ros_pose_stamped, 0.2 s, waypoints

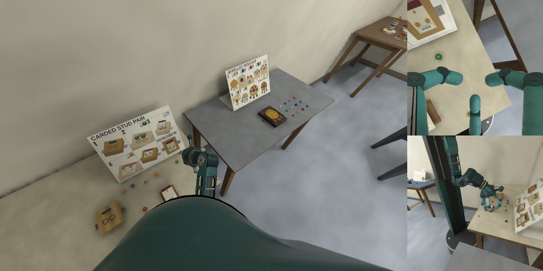R 486 -30 130, 41 -7 -91, -48 -87 -15, 38, tips 0 -30 137, 23 13 136, -23 13 136. Base. Camera 102 -13 852, 58 -10 -81, -17 -99 0
pose: {position: {x: 0.4860, y: -0.0297, z: 0.1304}, orientation: {x: -0.943, y: 0.259, z: -0.210, w: 0.020}}
gripper: {position: 0.0383}
thumb: {thumb_x: 0.0000, thumb_y: -0.0299, thumb_z: 0.1367}
index: {index_x: 0.0227, index_y: 0.0131, index_z: 0.1355}
middle: {middle_x: -0.0227, middle_y: 0.0131, middle_z: 0.1355}
base: {forward: 0.0000, left: 0.0000, turn_left: 0.000}

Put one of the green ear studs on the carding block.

pose: {position: {x: 0.5029, y: -0.0004, z: 0.1223}, orientation: {x: -0.961, y: 0.227, z: -0.158, w: 0.019}}
gripper: {position: 0.0410}
thumb: {thumb_x: 0.0000, thumb_y: -0.0284, thumb_z: 0.1355}
index: {index_x: 0.0250, index_y: 0.0145, index_z: 0.1368}
middle: {middle_x: -0.0250, middle_y: 0.0145, middle_z: 0.1368}
base: {forward: -0.0001, left: 0.0000, turn_left: 0.000}
